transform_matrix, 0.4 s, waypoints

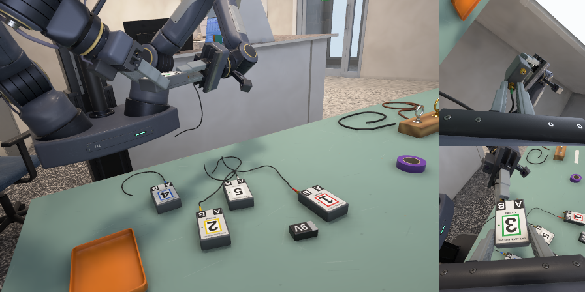R 505 2 277, -16 74 -66, 98 21 0, 54. L 470 87 272, 21 -98 -1, 50 10 86, 14. Camera 1022 -207 362, -76 52 -40, 59 80 -9
right matrix: -0.137 0.978 -0.159 0.505 0.644 0.210 0.736 0.002 0.753 -0.002 -0.659 0.277; gripper: 0.054
left matrix: 0.842 0.499 0.207 0.470 0.182 0.099 -0.978 0.087 -0.509 0.861 -0.008 0.272; gripper: 0.014

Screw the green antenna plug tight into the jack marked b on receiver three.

right matrix: -0.138 0.979 -0.152 0.505 0.643 0.205 0.738 0.002 0.754 0.004 -0.657 0.278; gripper: 0.044
left matrix: 0.843 0.496 0.207 0.470 0.182 0.099 -0.978 0.087 -0.506 0.863 -0.007 0.272; gripper: 0.000
